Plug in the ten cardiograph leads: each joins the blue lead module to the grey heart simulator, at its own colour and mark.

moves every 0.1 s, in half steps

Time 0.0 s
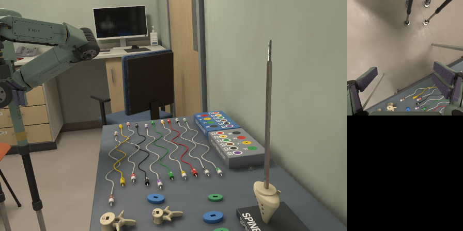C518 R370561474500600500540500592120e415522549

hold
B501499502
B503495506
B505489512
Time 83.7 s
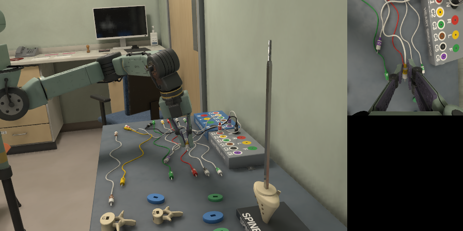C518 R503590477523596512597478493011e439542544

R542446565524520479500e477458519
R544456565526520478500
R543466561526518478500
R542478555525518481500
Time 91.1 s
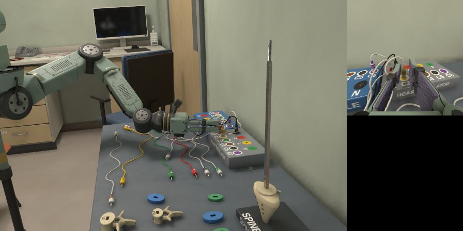C518 R527594514599510490490500400019e411538572

R489474508506534511500
R488472513509534513500
R487474515511532514500
R485476517516530517500
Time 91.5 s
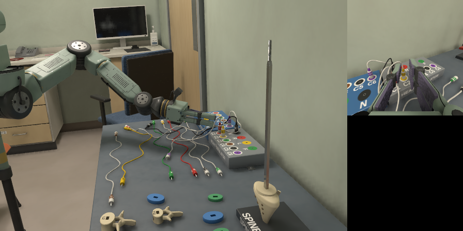C518 R524588516592521468466504406019e399534578

R485474519520526516500
R484474520523524514500
R482476524525522513500
R481478528525520513500
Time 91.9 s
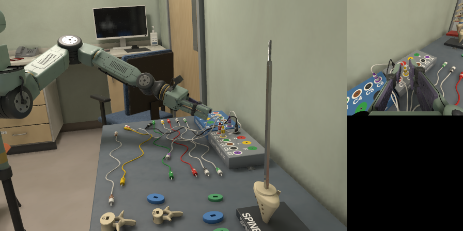C518 R520583521582537457449515415019e392528579

R478478531527520513500
R476480535527520513500
R477482539527520513500
R474484546527520513500e483500505
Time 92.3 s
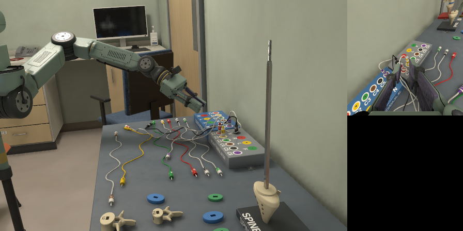C518 R515578528571554455435526428019e387525580

R469484551527520513500e484520513
R469490559524520516500e491526514
R469494569524520518500e499514506
R470500573522520520500
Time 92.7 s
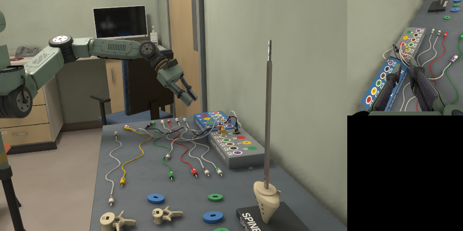C518 R508576542557570457422530445019e384528582

R469504580521518522500
R469510580521516524500e520512498
R472516583522516526500
R476526582522514526500
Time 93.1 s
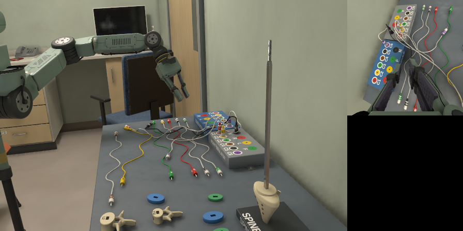C518 R502577560538585463411523460019e388530581

R477530580523514524500
R480536575525512524500
R485542568527512523500
R487548560529512523500
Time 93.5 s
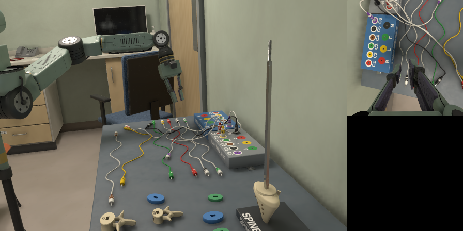C518 R497585576520595476405513472019e395530578

R490552553531512520500
R494556542530512518500
R498558529530512516500
R499554516527510515500
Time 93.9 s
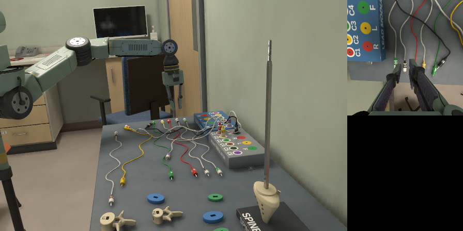C518 R495596586504600496402504483019e403531575

R501546506523510512500
R502524502
R500508500504502501500
hold
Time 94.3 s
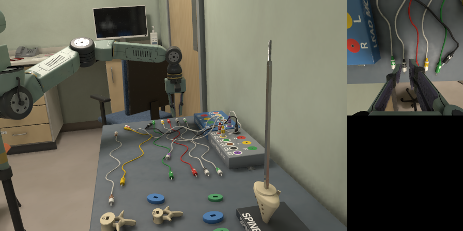C518 R495602587499600506401500487019e406531573

hold
hold
hold
R505522503500494500500
R507540505500490500500
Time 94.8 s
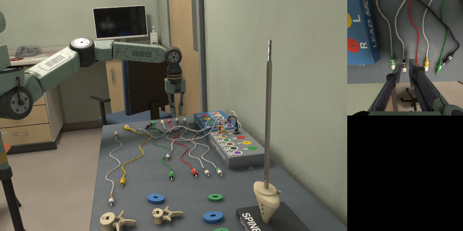C518 R495604587499600507401500486019e407532573

R507542503
R502528502
R498518502
R498512500
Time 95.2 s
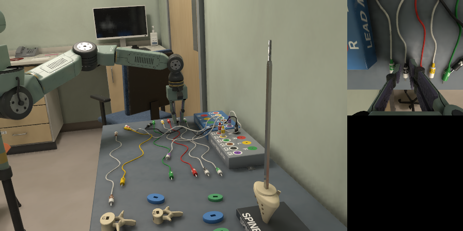C518 R496611587499600506401500483019e408536574

R500506500
R500504500500500500481
hold
hold
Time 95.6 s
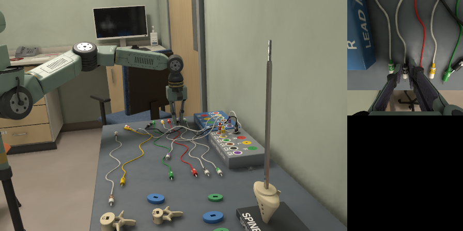C518 R496611587499600506401500483013e408536574

R502504500
hold
hold
hold
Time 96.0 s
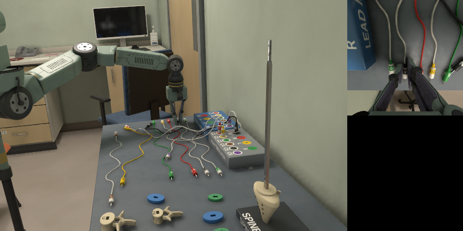C518 R496611587499600506401500483011e408536574

hold
R502486500486496493500
R502466500475492485500
R502452500470492482500
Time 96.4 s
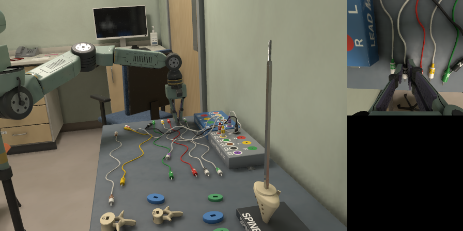C518 R496608587504600497402503480011e405537576

R505448495468492482500e469500516
R510450490468492482500
R513450485469492480500
R515450483469494480500
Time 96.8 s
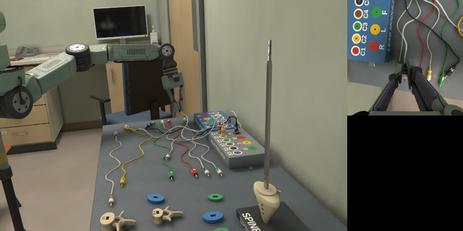C518 R498597585519595475405512473011e399537579

R518446480469494478500
R526446475471492477500
R529448470473490477500
R536448464475490474500
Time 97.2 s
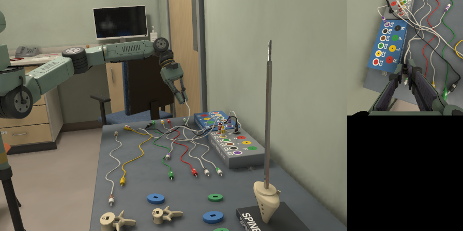C518 R503585580536583457409520464011e394541582

R539448462475490474500
R545454458476486474500
R550460455478484474500
R552468453479482476500
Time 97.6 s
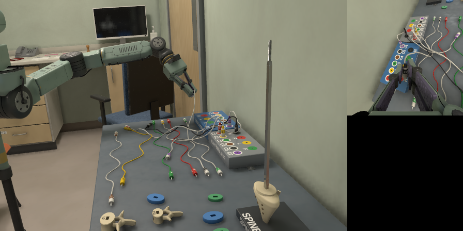C518 R513575570555566449418529451011e392545584

R554476453479478478500
R554486455480476480500
R551494457480474482500e493512504
R546506462478472484500
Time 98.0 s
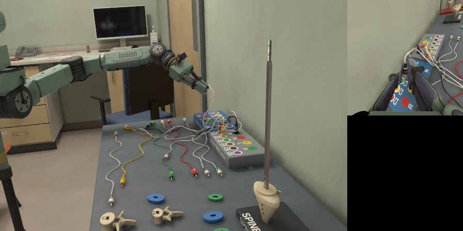C518 R525571560572549451433531433011e390549585

R540512467479472486500
R535518473477474488500
R530522476475474489500
R527526480475474489500
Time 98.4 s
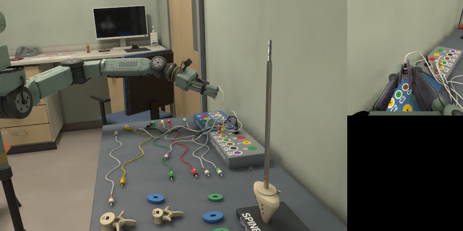C518 R533574554585533460451523416011e390552585

R521528484475476489500
R517530484475476489500
R516530487477474488500
R514528489479474486500
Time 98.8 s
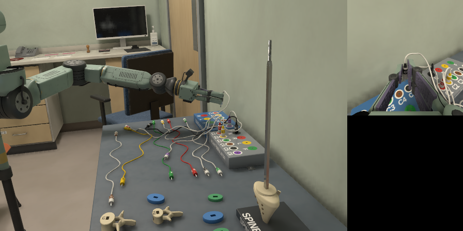C518 R537580551594519472469510405011e392552585

R513530491479474486500
R511530494483470487500
R509528494487466488500
R505524495492464491500
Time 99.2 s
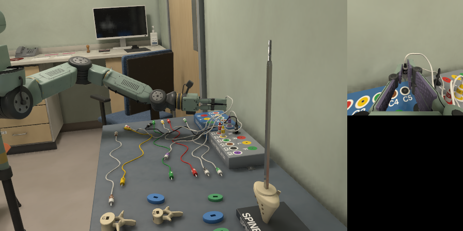C518 R539587549599507491491499400011e399550582

R505522497497464496500
R504520497500462502500
R504516497503464504500
R502510498503478504500
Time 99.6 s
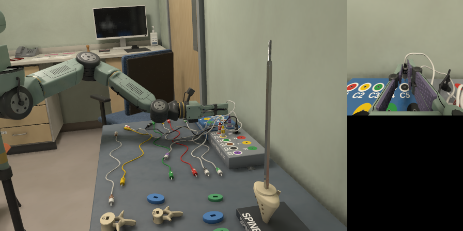C518 R540591548598506518518498402011e409546576

hold
R502500500500498500500
hold
hold
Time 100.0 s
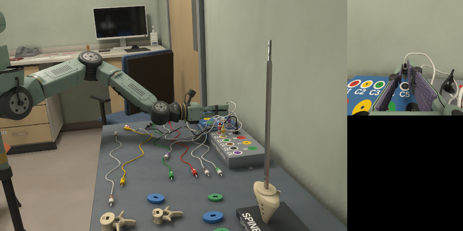C518 R540592548597506522522499402011e411546575

R500498500
hold
R500504500
R500508498
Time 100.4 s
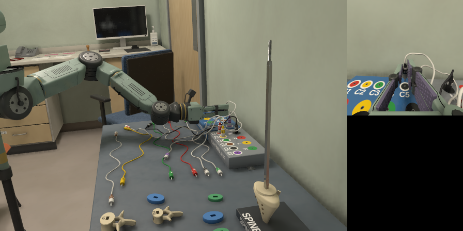C518 R540592548597506522522499402011e411546575

R500510498
R500510500
R500512500
R500512500
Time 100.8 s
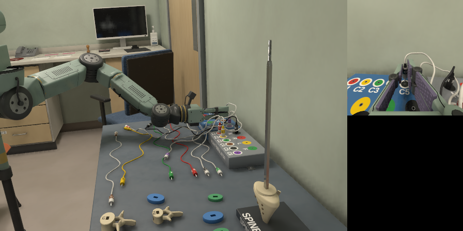C518 R540594548597506522522499402011e411548575

R500512500
R500512500
R500512500
R500512500
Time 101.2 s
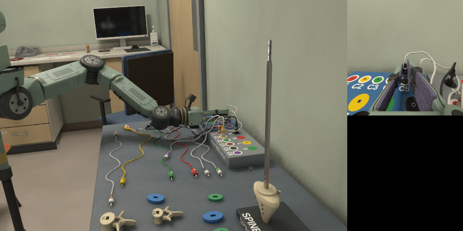C518 R540596548597506522522499402011e412550575

R500516500
R500518500
R500518500
R500520500
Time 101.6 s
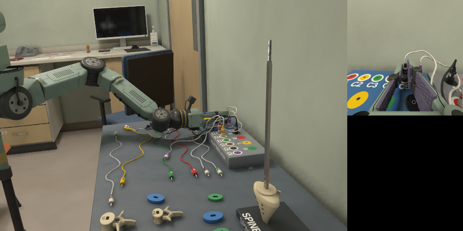C518 R540598548598505522522499402011e412552575

R500524500
R500526500
R500528500
R500526500
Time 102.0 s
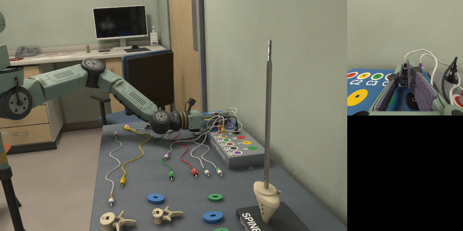C518 R540599548598504522522499402011e412553575

R500528500
hold
R502504502500500500500
R500504500499500504500
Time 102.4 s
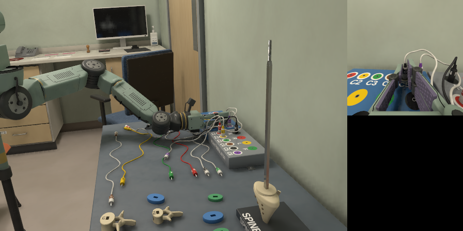C518 R540599548598503522522499402011e412554575

hold
R500506500
hold
hold
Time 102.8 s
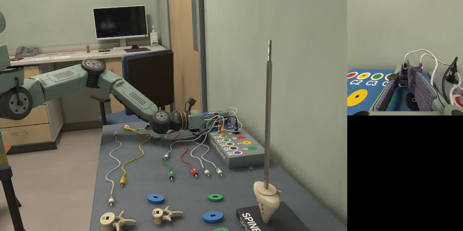C518 R540599548598504522522499402011e412553575

R498500500499500504500
R498496500
hold
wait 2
R498498500500500500510
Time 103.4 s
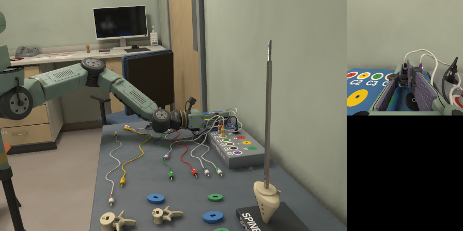C518 R540599548597506522522499402011e412552575

R498498500500500500508
hold
hold
R498500498
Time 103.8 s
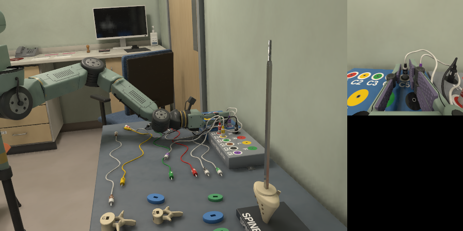C518 R540599548597506522522499402019e412552575

R479498496
R463496489500500502500
R473494477499500506500
R493496465498500509500
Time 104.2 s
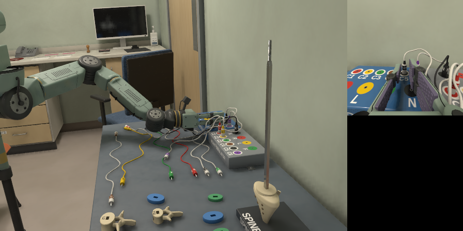C518 R535598546597508522522499402019e409549576

R506496460497500507500
R513496465
R520498480
R526502497
